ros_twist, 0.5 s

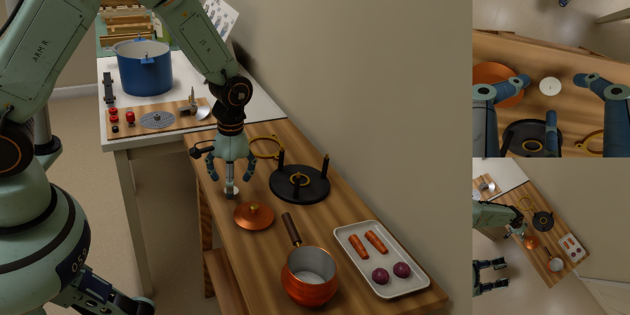R 361 197 44, 0 0 -100, -8 100 0, 70, tips 0 -42 146, 38 22 146, -38 22 146. Camera 438 -534 626, -7 82 -57, 100 9 1

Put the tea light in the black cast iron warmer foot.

twist: {linear: {x: 0.002, y: 0.000, z: -0.044}, angular: {x: 0.00, y: 0.00, z: 0.00}}
gripper: {position: 0.037}
thumb: {thumb_x: 0.000, thumb_y: 0.008, thumb_z: 0.000}
index: {index_x: -0.011, index_y: -0.005, index_z: 0.000}
middle: {middle_x: 0.013, middle_y: -0.005, middle_z: 0.000}
